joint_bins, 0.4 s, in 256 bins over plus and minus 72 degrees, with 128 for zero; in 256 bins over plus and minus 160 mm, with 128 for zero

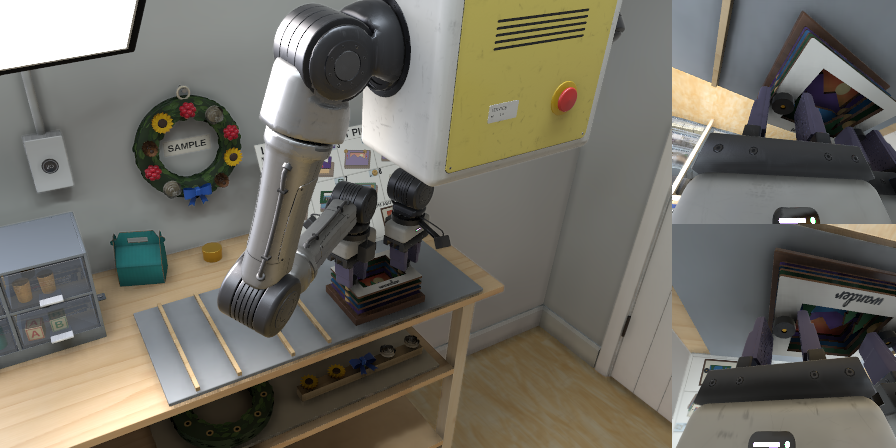R joints 54 25 -119 113 38 -70 -91, 243 -76 94, 0 0 -100, -33 95 0, 33. L joints 2 19 -56 111 12 -97 77, 246 57 94, 0 1 -100, 32 -95 -1, 33. Torso joints 725. Base. Camera -609 592 814, 74 -43 -51, -50 -87 1

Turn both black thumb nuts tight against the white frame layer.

124 130 133 128 127 125 141 44 132 131 123 128 131 129 116 45 128 128 128 128
